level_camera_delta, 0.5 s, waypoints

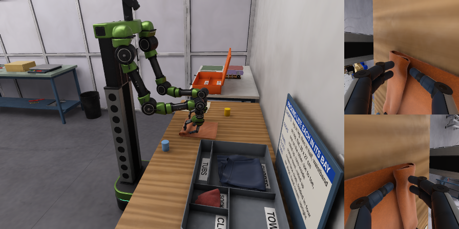R 82 812 1446, -58 78 21, -75 -62 24, 31, tips 0 -26 145, 12 22 146, -12 23 146. L 130 811 1636, -61 79 7, 78 62 -11, 32, tips 0 26 145, 12 -23 147, -12 -24 147. Base. Camera 849, -2 42 91, 100 5 0

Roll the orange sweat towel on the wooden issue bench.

R513505496477500432510t500496501i500507500m500505501 L513506498490500429508t500504500i500495500m500496500 B500500500
